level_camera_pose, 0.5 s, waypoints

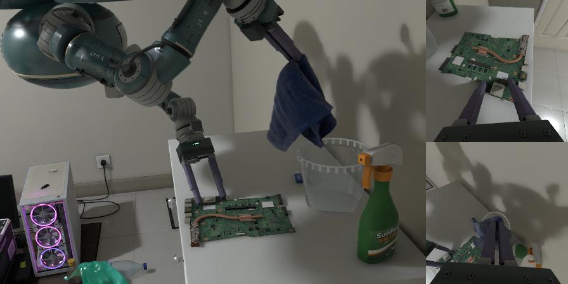R 148 209 978, 60 71 38, 69 -21 -69, 6. L -37 544 1026, 27 76 -59, -91 0 -41, 50. Camera 1512, -2 37 93, 100 6 0
R537552495560571538569479431006 L491636507527576441409500459050

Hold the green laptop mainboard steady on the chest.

R555553499570570517554464424004 L489641508526579444409500458050
